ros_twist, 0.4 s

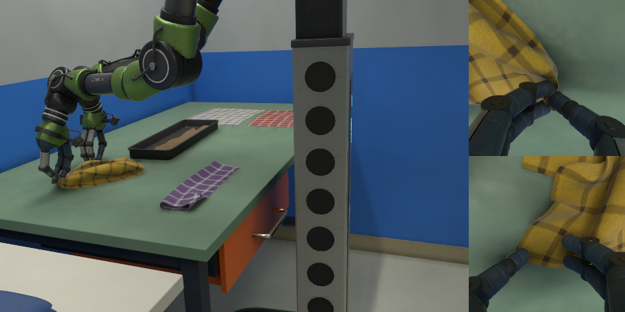R 593 -93 825, -2 27 -96, -6 96 27, 34, tips 0 -27 145, 12 24 147, -12 24 147. L 562 122 847, 19 -19 -96, 16 97 -16, 0, tips 0 10 145, 12 -2 147, -12 -2 146. Base. Camera -209 1082 1204, 27 -92 -28, -96 -27 -5

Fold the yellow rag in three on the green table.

right_twist: {linear: {x: 0.000, y: 0.006, z: -0.011}, angular: {x: -0.46, y: -0.03, z: -0.04}}
right_gripper: {position: 0.037}
right_thumb: {thumb_x: 0.000, thumb_y: 0.002, thumb_z: 0.000}
right_index: {index_x: 0.000, index_y: 0.000, index_z: 0.000}
right_middle: {middle_x: 0.000, middle_y: 0.000, middle_z: 0.000}
left_twist: {linear: {x: 0.000, y: 0.000, z: 0.000}, angular: {x: 0.00, y: 0.00, z: 0.00}}
left_gripper: {position: 0.000}
left_thumb: {thumb_x: 0.000, thumb_y: 0.000, thumb_z: 0.000}
left_index: {index_x: 0.000, index_y: 0.000, index_z: 0.000}
left_middle: {middle_x: 0.000, middle_y: 0.000, middle_z: 0.000}
cmd_vel: {linear: {x: 0.000, y: 0.000}, angular: {z: 0.000}}
